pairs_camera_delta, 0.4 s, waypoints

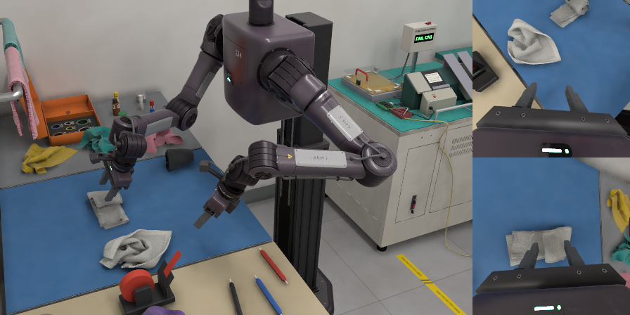R -395 97 1588, -50 63 60, -40 -78 48, 52. L -88 161 1422, -53 61 59, 35 -47 81, 59. Base. Camera 1744, -1 -86 -50

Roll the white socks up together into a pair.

R: position x=-4 y=-23 z=-3 rotation rx=-14.2 ry=+2.7 rz=-4.8 grip=+12 | L: position x=+0 y=+0 z=+0
